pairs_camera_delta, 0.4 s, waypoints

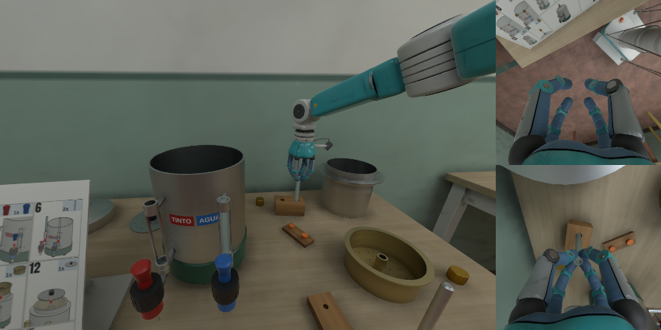R 172 40 625, -2 93 36, -61 27 -74, 7, tips 0 -10 122, 10 0 122, 0 11 122, -11 0 122. L -445 72 -9, 1 94 35, 91 -16 39, 30, tips 0 22 123, 22 0 123, 0 -22 123, -22 0 123. Base. Camera 396, 0 -93 -35

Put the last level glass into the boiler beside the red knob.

R: position x=-1 y=-91 z=-51 rotation rx=+0.2 ry=-7.0 rz=-2.7 grip=-7 thumb thumb_x=+0 thumb_y=+26 thumb_z=-21 index index_x=-37 index_y=+0 index_z=-35 middle middle_x=+0 middle_y=-36 middle_z=-33 ring ring_x=+37 ring_y=+0 ring_z=-34 | L: position x=+0 y=+0 z=+0 grip=+1 thumb thumb_x=+0 thumb_y=+0 thumb_z=+0 index index_x=+0 index_y=+0 index_z=+0 ring ring_x=+0 ring_y=+0 ring_z=+0 | base forward=+0 left=+0 turn_left=+0.0
